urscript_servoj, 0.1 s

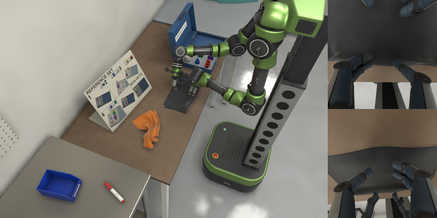R joints -26 19 72 38 -78 118, 508 70 43, -14 0 -99, -6 -100 1, 44, tips 0 -31 146, 12 30 146, -12 30 147. L joints -14 -13 109 38 -82 97, 398 77 42, 14 -1 -99, -7 -100 0, 44, tips 0 31 145, 12 -30 146, -12 -30 146. Torso joints 696. Base. Camera 96 1241 1363, 25 -57 -78, -92 -40 -1
servoj([-0.4524, 0.3372, 1.2528, 0.6687, -1.3591, 2.0675]) # right
rq_move(166) # right
set_thumb([0.000, -0.031, 0.146]) # right
set_index([0.012, 0.030, 0.146]) # right
set_middle([-0.012, 0.030, 0.147]) # right
servoj([-0.2432, -0.2210, 1.9022, 0.6666, -1.4385, 1.6900]) # left
rq_move(166) # left
set_thumb([0.000, 0.031, 0.145]) # left
set_index([0.012, -0.030, 0.146]) # left
set_middle([-0.012, -0.030, 0.146]) # left
set_torso([0.696])
set_base([0.000, 0.000, 0.0000])

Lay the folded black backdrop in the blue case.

servoj([-0.4559, 0.3275, 1.2079, 0.6660, -1.2853, 2.0288]) # right
servoj([-0.2313, -0.2064, 1.8335, 0.6830, -1.4332, 1.6578]) # left
set_base([0.000, 0.000, 0.0001])
